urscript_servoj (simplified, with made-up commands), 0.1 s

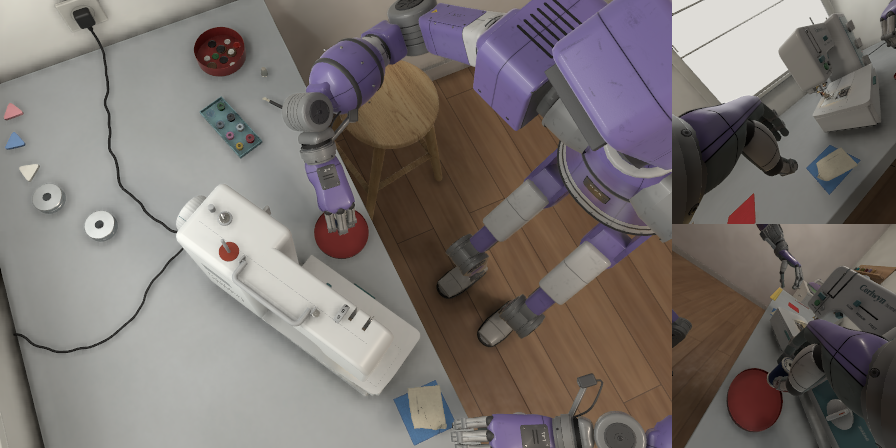R joints 15 54 10 112 98 -73 -62, 375 -268 98, 6 20 -98, 32 92 21, 20, tips 14 29 124, 21 64 125, 3 65 125, -12 58 122. L joints 69 79 -77 130 161 18 -94, 444 169 129, 40 -29 -87, -70 51 -50, 40, tips 15 -19 125, 21 -74 125, 4 -74 125, -13 -75 121. Torso joints 411. Camera 619 39 1144, -20 -27 -94, -79 61 -1
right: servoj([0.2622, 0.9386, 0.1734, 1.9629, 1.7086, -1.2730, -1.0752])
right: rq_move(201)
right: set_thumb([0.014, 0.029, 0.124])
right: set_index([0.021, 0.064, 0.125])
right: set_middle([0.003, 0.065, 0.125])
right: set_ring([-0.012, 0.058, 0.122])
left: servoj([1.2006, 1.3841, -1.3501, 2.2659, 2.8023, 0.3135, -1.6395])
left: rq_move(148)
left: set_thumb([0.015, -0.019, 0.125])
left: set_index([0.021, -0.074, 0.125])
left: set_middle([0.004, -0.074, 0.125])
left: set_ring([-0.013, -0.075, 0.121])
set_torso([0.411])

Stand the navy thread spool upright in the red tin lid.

right: servoj([0.2618, 0.8972, 0.1222, 1.9042, 1.6703, -1.2463, -1.1477])
right: rq_move(241)
right: set_thumb([0.015, 0.049, 0.118])
right: set_index([0.020, 0.051, 0.121])
right: set_middle([0.004, 0.057, 0.122])
left: set_index([0.021, -0.075, 0.126])
